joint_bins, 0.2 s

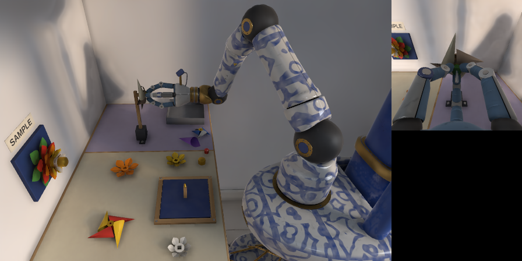R joints 64 43 1 114 118 78 -40, 497 -389 198, 100 -7 0, -6 -87 -50, 12, tips 0 -14 147, 12 8 147, -12 7 146. Torso joints 480. Base. Camera 413 467 660, -8 -80 -59, -100 10 0

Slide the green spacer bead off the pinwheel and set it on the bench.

128 128 128 128 128 128 128 0 128 128 128 128 128 128 128 128 128 128 128 128 128
